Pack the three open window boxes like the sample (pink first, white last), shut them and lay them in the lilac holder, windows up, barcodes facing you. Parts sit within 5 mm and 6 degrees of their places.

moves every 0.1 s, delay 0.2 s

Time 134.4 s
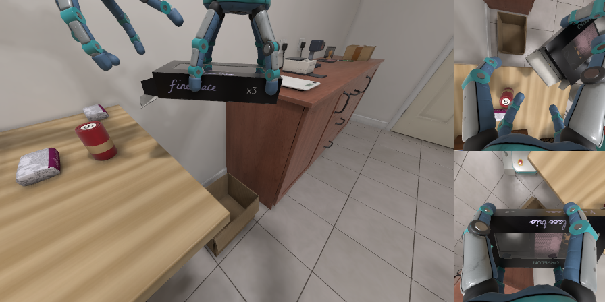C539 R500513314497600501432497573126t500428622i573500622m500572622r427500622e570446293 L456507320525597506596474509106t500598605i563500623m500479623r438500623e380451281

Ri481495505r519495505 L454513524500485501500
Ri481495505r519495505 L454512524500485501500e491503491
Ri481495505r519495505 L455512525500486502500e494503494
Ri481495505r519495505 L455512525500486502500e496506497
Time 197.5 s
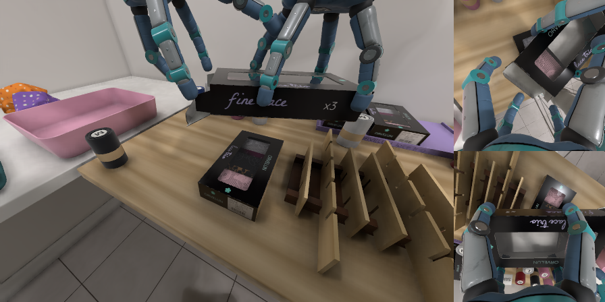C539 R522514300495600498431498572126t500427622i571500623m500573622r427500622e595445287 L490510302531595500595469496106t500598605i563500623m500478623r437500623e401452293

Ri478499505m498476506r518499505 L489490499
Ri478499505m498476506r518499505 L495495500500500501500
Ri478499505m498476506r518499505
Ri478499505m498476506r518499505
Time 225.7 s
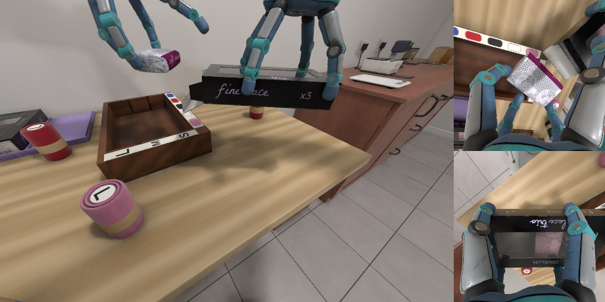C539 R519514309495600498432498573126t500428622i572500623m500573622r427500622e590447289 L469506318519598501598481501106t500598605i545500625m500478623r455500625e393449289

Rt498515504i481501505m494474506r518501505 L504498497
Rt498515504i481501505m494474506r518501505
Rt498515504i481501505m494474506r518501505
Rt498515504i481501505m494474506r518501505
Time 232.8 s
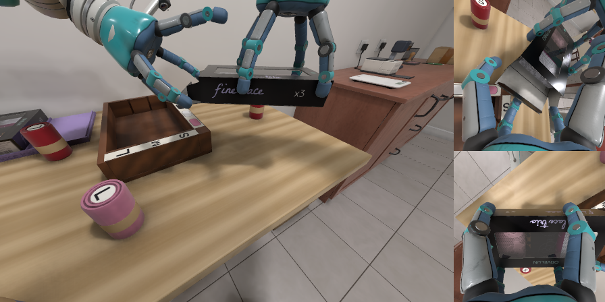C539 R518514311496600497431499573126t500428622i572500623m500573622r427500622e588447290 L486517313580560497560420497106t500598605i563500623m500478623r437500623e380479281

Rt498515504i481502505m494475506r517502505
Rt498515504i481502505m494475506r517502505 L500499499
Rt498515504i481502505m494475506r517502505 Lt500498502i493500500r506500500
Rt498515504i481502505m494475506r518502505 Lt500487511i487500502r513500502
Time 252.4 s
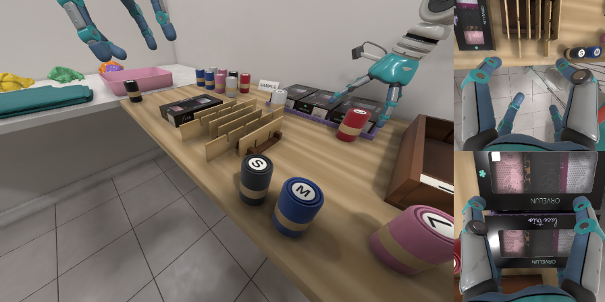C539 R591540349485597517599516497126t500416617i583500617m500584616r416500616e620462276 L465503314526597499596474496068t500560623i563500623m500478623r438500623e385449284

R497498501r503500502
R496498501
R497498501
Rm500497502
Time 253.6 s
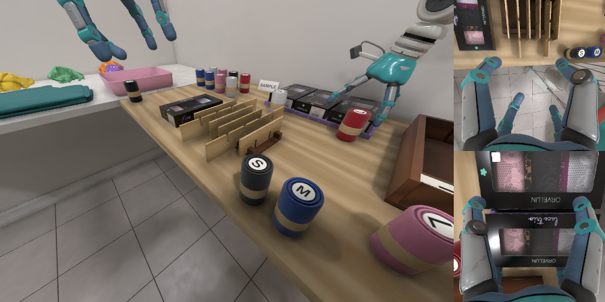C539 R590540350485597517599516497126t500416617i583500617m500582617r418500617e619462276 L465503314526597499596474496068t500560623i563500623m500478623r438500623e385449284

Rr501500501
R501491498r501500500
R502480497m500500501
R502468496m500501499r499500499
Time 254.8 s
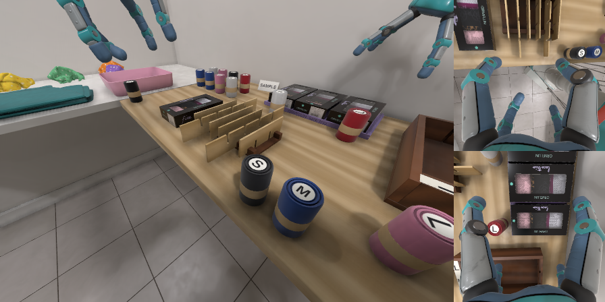C539 R590511344485597517599516497126t500416617i583500617m500583617r417500617e624447269 L465504314526597499596474496068t500560623i563500623m500478623r438500623e385449284

R495502504498497499500
R491506509496494497500
R486511514494491495500
R483514517492489494500
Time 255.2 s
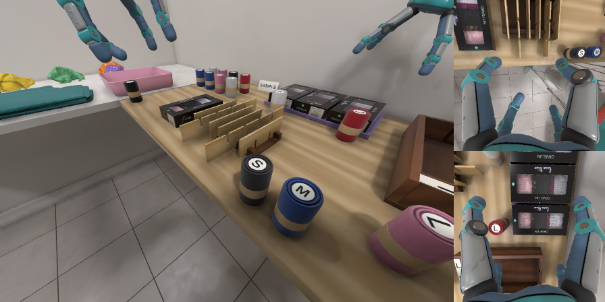C538 R589511345486598515599515499126t500416617i583500617m500583617r417500617e623447270 L465503314526597499596474496068t500560623i563500623m500478623r438500623e385449284

R482516518491488493500
R481516518491488493500
R482516518492488493500
R484516516493489494500
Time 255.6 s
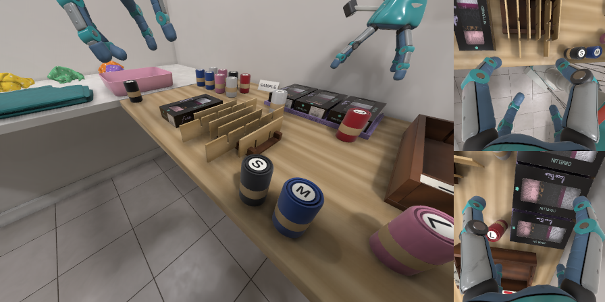C539 R582518353494600501599506515126t500416617i583500617m500583617r417500617e609452282 L465504314526597499596474496068t500560623i563500623m500478623r438500623e385449284

R489517510496493496500
R494518505498496497500
R498519502
R499519501
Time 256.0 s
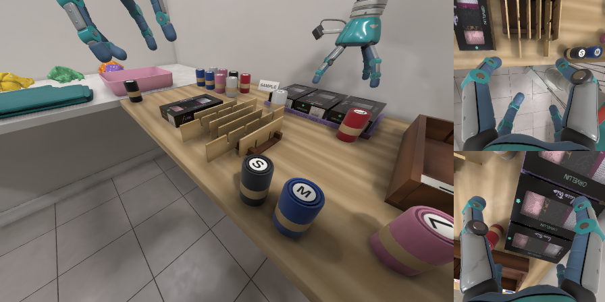C539 R576526358502600491596501528126t500416617i583500617m500583617r417500617e590461292 L465504314526597499596474496068t500560623i563500623m500478623r438500623e385449284

R500517500500500500500
R500514500
R500508499
R500502499
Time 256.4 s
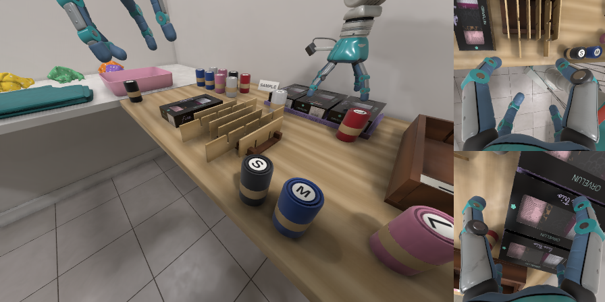C539 R575535359502600490596500529126t500416617i583500617m500583617r417500617e585468293 L465503314526597499596474496068t500560623i563500623m500478623r438500623e385449284

hold
hold
R501501500
R502503500500499500500
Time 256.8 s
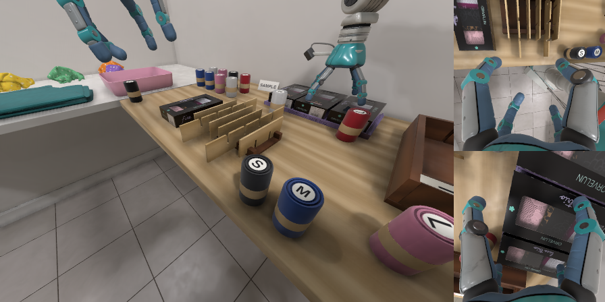C539 R575537359503600490596500529126t500416617i583500617m500583617r417500617e584470293 L465504314526597499596474496068t500560623i563500623m500478623r438500623e385449284

R502503499
R502502498
R502500498
R502499497
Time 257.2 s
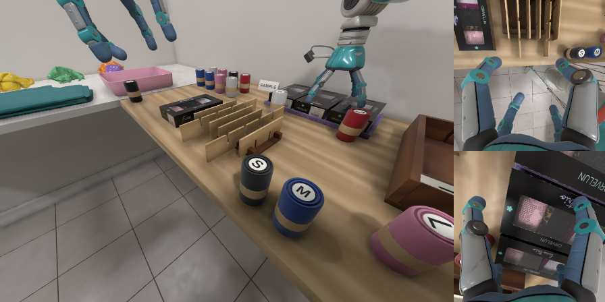C539 R576538359503600490595500530126t500416617i583500617m500583617r417500617e583471293 L465504314526597499596474496068t500560623i563500623m500478623r438500623e385449284

R502499497
R502499497
hold
hold
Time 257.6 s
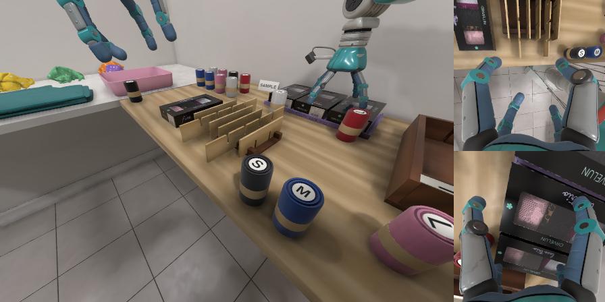C539 R577539358503600490595500530126t500416617i584500617m500583617r417500617e585470293 L465504314526597499596474496068t500560623i563500623m500478623r438500623e385449284

hold
hold
R500499498
R501500497501500499500
hold
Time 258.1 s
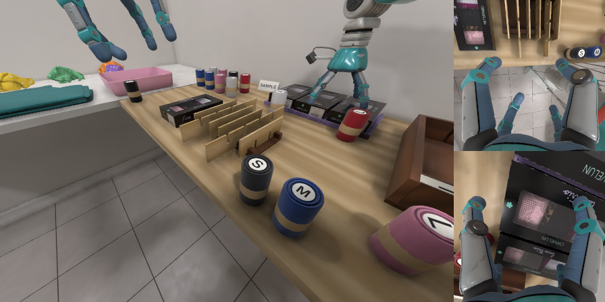C539 R577539358503600490595500530126t500416617i584500617m500583617r417500617e586470293 L465504314526597499596474496068t500560623i563500623m500478623r438500623e385449284

R502498498
R501499497i498500501
R501499497
hold
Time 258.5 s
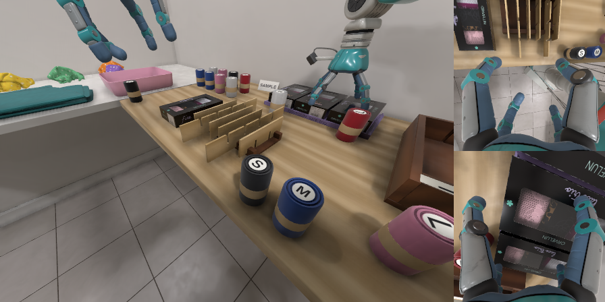C539 R578539357503600491595499530126t500416617i584500616m500583617r417500617e588469292 L465504314526597499596474496068t500560623i563500623m500478623r438500623e385449284

R501498498i498500501
Ri498500501
hold
R500499499i498500501
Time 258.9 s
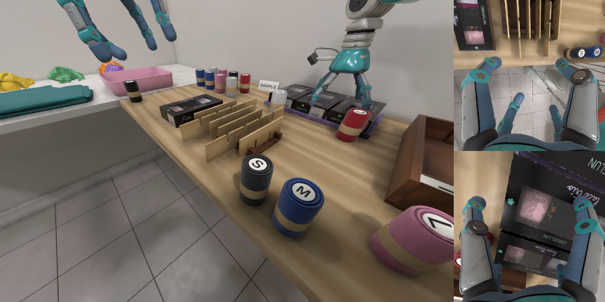C539 R578539357503600491595499530126t500416617i584500616m500583617r417500617e590469292 L465504314526597499596474496068t500560623i563500623m500478623r438500623e385449284

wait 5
R497496503499500500500
R493493508
R490495511
R490499508500500501500i501500500
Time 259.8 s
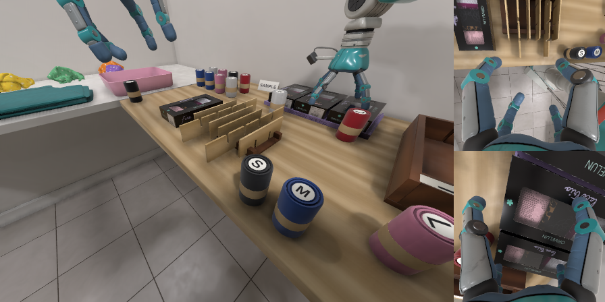C539 R578539358503600491595500530126t500416617i582500617m500583617r417500617e588470292 L465503314526597499596474496068t500560623i563500623m500478623r438500623e385449284

R494503502e465516503
R498504499
R501503498
Re505500501
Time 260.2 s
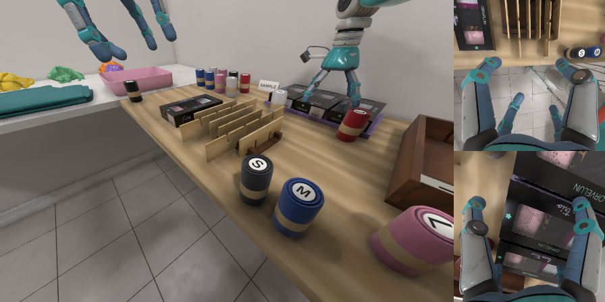C539 R574539361502600490595501530126t500416617i583500617m500583617r417500617e572475294 L465503314526597499596474496068t500560623i563500623m500478623r438500623e385449284

R502500498i499500500e511497501
R503500497e514496501
R503500496e513496501
R503500496e511497501
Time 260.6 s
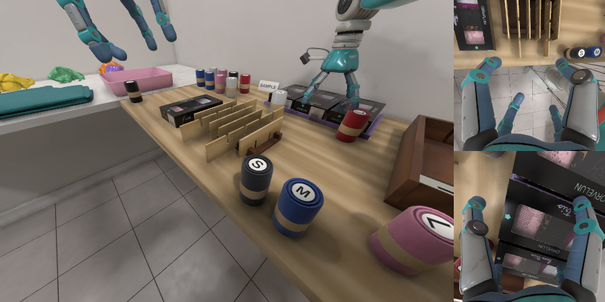C539 R574540361502600491595501530126t500416617i584500617m500583617r417500617e573475294 L465504314526597499596474496068t500560623i563500623m500478623r438500623e385450284

Re507499501
Ri497500502
hold
Ri496500503
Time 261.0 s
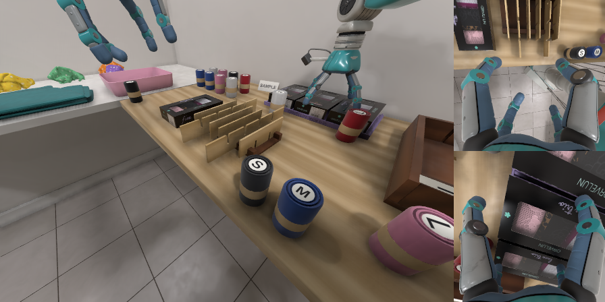C539 R575540361502600491595501530126t500416617i586500615m500583617r417500617e578474294 L465504314526597499596474496068t500560623i563500623m500478623r438500623e385449284

Ri495500503
R501499498499501499500
R501499497
R502499496i494500503
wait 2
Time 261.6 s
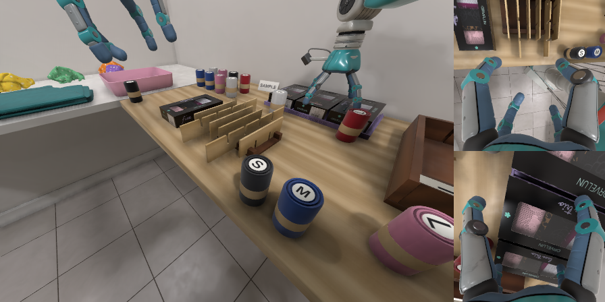C539 R575540360503600491595500530126t500416617i585500616m500583617r417500617e578473294 L465504314526597499596474496068t500560623i563500623m500478623r438500623e385449284

Ri493500504
Ri493500504
hold
R501498497i492500504
R501491497
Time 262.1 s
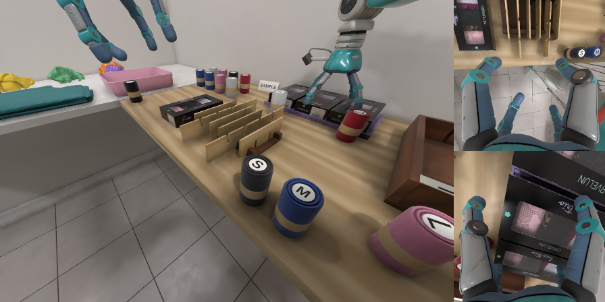C539 R575540360503600491596500530126t500416617i585500616m500583617r417500617e580473294 L465504314526597499596474496068t500560623i563500623m500478623r438500623e385449284

R500482497
R498472494i498500501
R498465490i504500499e523470495
R498458488i505500498
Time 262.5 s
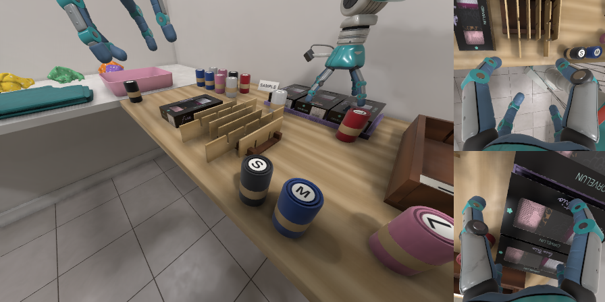C539 R576536359503599490596500529126t500416617i578500619m500583617r417500617e583470293 L465504314526597499596474496068t500560623i563500623m500478623r438500623e385449284

R498455486i504500498
R497462488
R498473491
R499485495
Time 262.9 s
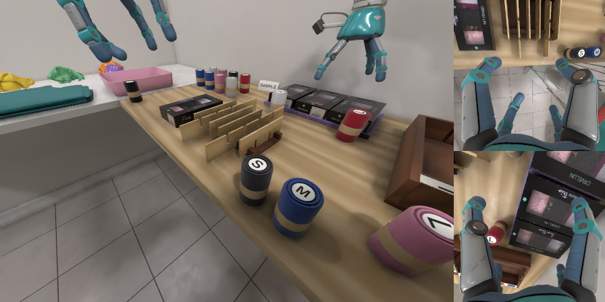C539 R575519355503599490596500529126t500416617i582500618m500583617r417500617e593456290 L465504314526597499596474496068t500560623i563500623m500478623r438500623e385449284

hold
hold
hold
hold
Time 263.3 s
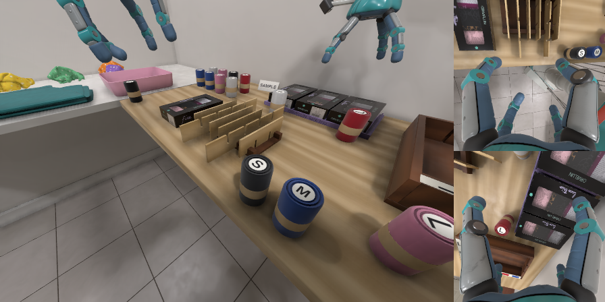C539 R574512353503599490596500529126t500416617i583500617m500583617r417500617e595452289 L465504314526597499596474496068t500560623i563500623m500478623r438500623e385449284

hold
hold
hold
hold
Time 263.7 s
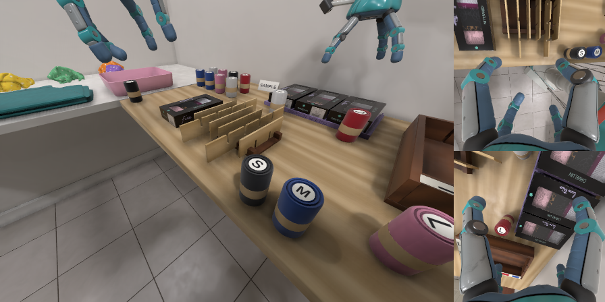C539 R574512353503599490596500529126t500416617i583500617m500583617r417500617e595452289 L465504314526597499596474496068t500560623i563500623m500478623r438500623e385449284

hold
hold
hold
hold
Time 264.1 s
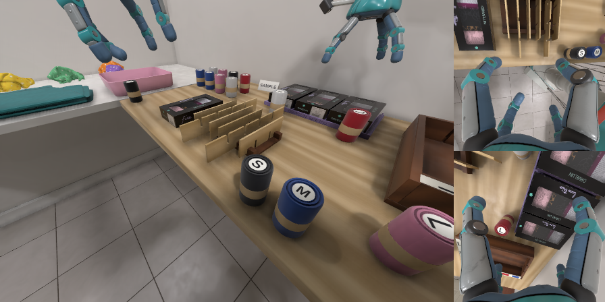C539 R574512353503599490596500529126t500416617i583500617m500583617r417500617e595452289 L465504314526597499596474496068t500560623i563500623m500478623r438500623e385449284

done
